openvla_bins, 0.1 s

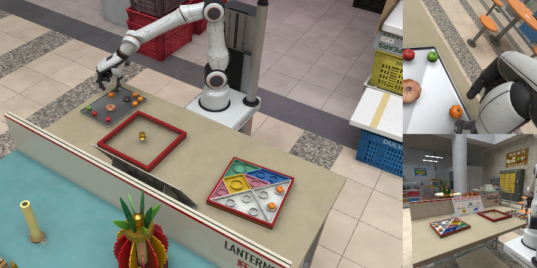R -465 -238 2211, -2 75 66, -100 -2 -1, 28, tips 21 32 177, 21 101 178, 9 62 106, -14 57 93, -30 55 85. Base. Camera 1348, 2 -75 -66

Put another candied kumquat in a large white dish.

128 134 129 128 129 129 40 128 133 128 128 123 128 128 128 128 128 128 128 128 128 128 128 128 128
